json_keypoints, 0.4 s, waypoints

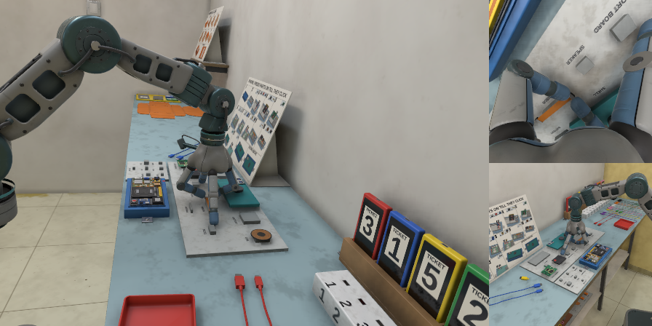R 613 -158 7, 0 0 -100, 92 -40 0, 9, tips 0 -14 128, 121 0 141, 0 13 128, -121 0 141. Camera 178 -834 389, 60 74 -31, 80 -60 11
{"arm": {"points": [612.9, -158.9, 127.2, 599.4, -152.7, 7.3, 625.7, -164.3, 7.1], "thumb": [0.0, -14.3, 127.5], "index": [121.0, 0.0, 140.9], "middle": [0.0, 13.4, 127.8], "ring": [-121.2, 0.0, 140.8]}}

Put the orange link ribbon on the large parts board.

{"arm": {"points": [612.7, -158.0, 137.1, 598.2, -151.5, 17.2, 626.6, -163.7, 17.0], "thumb": [0.0, -15.0, 127.5], "index": [121.2, 0.0, 140.5], "middle": [0.0, 14.3, 127.6], "ring": [-121.3, 0.0, 140.4]}}
